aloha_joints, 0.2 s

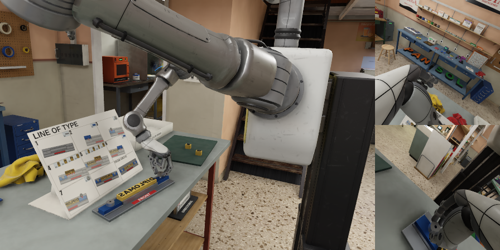R joints 87 35 -121 83 -48 70 36, 471 -128 55, 0 0 -100, -100 -9 0, 18, tips 16 34 134, 25 69 135, 6 68 135, -11 47 60. L joints 97 72 -51 117 -107 78 -49, 583 101 587, 43 -70 -57, -80 -59 11, 104, tips 9 10 133, 25 -112 135, 6 -113 135, -11 -113 131. Torso joints 836. Base. Camera 59 791 542, 30 -91 -27, -94 -33 4
[1.692, 1.250, -0.885, 2.040, -1.869, 1.369, -0.862, 1.00, 0.009, 0.010, 0.133, 0.025, -0.112, 0.135, 0.006, -0.113, 0.135, -0.011, -0.113, 0.131, 1.515, 0.615, -2.107, 1.446, -0.834, 1.224, 0.627, 0.17, 0.016, 0.034, 0.134, 0.025, 0.069, 0.135, 0.006, 0.068, 0.135, -0.011, 0.047, 0.060, 0.836, 0.000, 0.000, 0.000]

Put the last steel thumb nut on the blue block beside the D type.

[1.692, 1.250, -0.886, 2.040, -1.869, 1.369, -0.863, 1.00, 0.009, 0.010, 0.133, 0.025, -0.112, 0.135, 0.006, -0.113, 0.135, -0.011, -0.113, 0.131, 1.514, 0.617, -2.107, 1.443, -0.835, 1.224, 0.624, 0.03, 0.016, 0.050, 0.129, 0.024, 0.061, 0.132, 0.006, 0.060, 0.132, -0.011, 0.046, 0.060, 0.836, 0.000, 0.000, 0.000]
